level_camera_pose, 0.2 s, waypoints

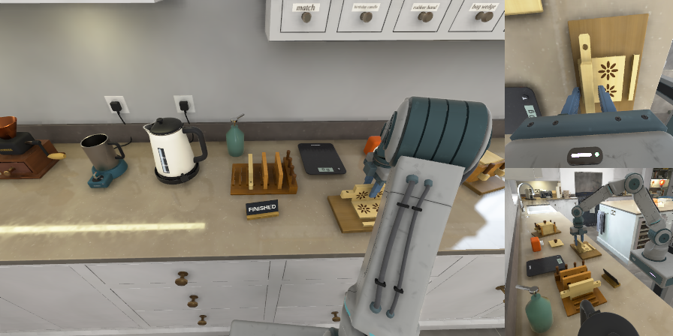R 402 549 522, 0 100 0, 8 0 -100, 34. Base. Camera 623, 0 65 76, 100 0 0
R600637380500600500508500400034 B500500500

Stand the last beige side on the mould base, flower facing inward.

R600635380500600500507500400034 B500500499
